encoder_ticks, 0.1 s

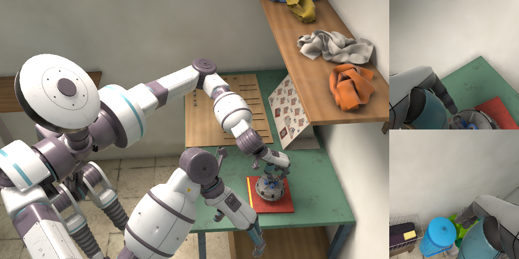R joints 108 14 -58 105 52 -114 70, 687 100 458, 0 1 -100, 100 0 0, 119, tips 21 -14 152, 30 130 154, 6 130 155. L joints -5 80 17 123 36 -77 83, 558 579 131, 4 4 -100, -67 -74 -6, 9, tips 23 -38 153, 23 -79 155, 9 -55 82. Torso joints 474. Base. Camera 959 -336 1351, -50 52 -69, 75 66 -4
3281,2212,1386,3240,2636,755,2847,119,21,-14,152,30,130,154,6,130,155,1987,2953,2244,3444,2453,1169,2997,9,23,-38,153,23,-79,155,9,-55,82,474,0,0,2048

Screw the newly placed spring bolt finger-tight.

3281,2212,1386,3240,2636,755,2847,119,21,-14,152,30,130,154,6,130,155,1979,2942,2259,3442,2457,1179,2970,9,22,-38,153,23,-79,155,9,-54,87,474,0,0,2048
